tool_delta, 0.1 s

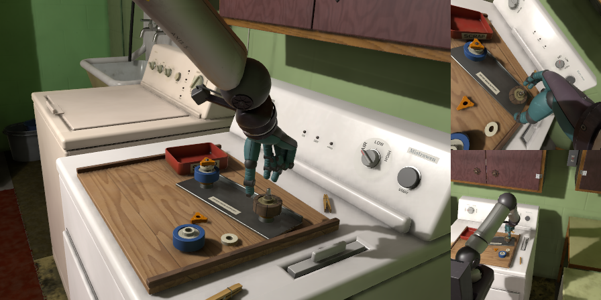R 82 334 707, -1 100 0, 54 0 84, 69, tips 15 4 125, 24 89 126, 7 89 126, -10 40 65, -21 39 59. Base. Camera 445, 2 36 93, 100 -4 0

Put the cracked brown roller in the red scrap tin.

R495527513500500500501t500499500i500501500m500500500r500500499l500500500 B500500500
